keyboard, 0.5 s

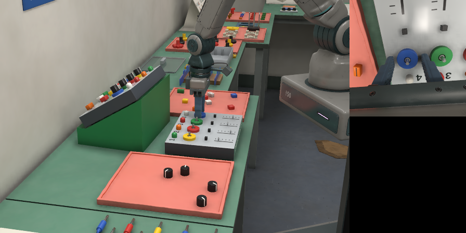R 81 583 1505, 0 100 0, -22 0 -98, 48. Base. Camera 1420, 0 37 93, 100 0 0

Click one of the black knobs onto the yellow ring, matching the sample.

> a14 r27 s88 e3 x7
